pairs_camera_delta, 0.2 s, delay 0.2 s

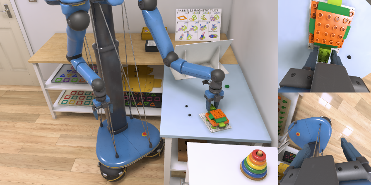R -222 134 1469, 5 80 60, -83 37 -42, 94. L 431 88 1386, 5 79 61, -97 19 -17, 40. Base. Camera 1756, -5 -80 -60

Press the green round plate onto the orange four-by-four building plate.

R: position x=+0 y=+0 z=+0 | L: position x=+3 y=-24 z=-13 grip=-1 | base forward=+0 left=+0 turn_left=+0.0
